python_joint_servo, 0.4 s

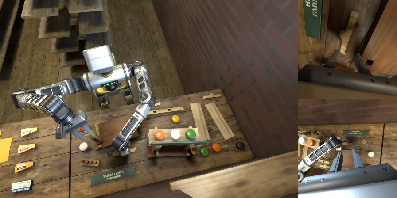R joints 144 36 -99 81 -60 94 42, 450 -160 443, 40 19 -90, 14 -98 -14, 31. L joints 104 -4 -113 57 109 -84 -35, 517 -16 89, 3 14 -99, -100 4 -2, 51. Torso joints 347. Base. Camera 673 37 1119, -40 18 -90, 35 94 4
right.servo_j([2.508, 0.637, -1.729, 1.412, -1.053, 1.649, 0.730])
right.gripper.move(0.031)
left.servo_j([1.816, -0.075, -1.965, 1.003, 1.904, -1.475, -0.607])
left.gripper.move(0.051)
torso.move(0.347)
base.move(0.000, 0.000, 0.000)

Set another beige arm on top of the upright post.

right.servo_j([2.565, 0.611, -1.687, 1.435, -1.026, 1.661, 0.798])
left.servo_j([1.724, -0.184, -2.018, 0.812, 1.839, -1.520, -0.769])
